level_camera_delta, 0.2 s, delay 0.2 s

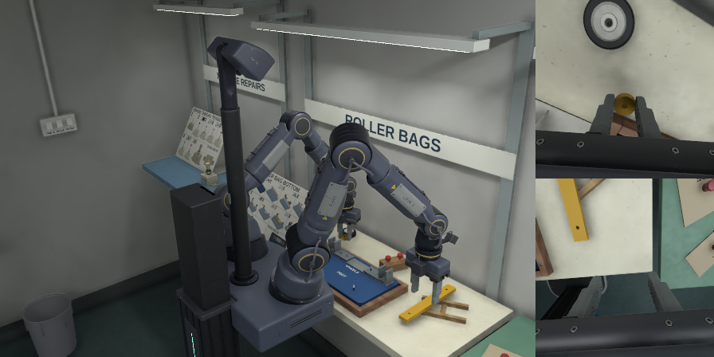R 383 848 1167, 0 100 0, 57 0 -82, 58. L 245 982 1742, 0 100 0, 83 0 -55, 26. Base. Camera 1030, -2 38 92, 100 6 0

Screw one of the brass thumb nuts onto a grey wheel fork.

R500500499 L515472433500438500490 B500500500
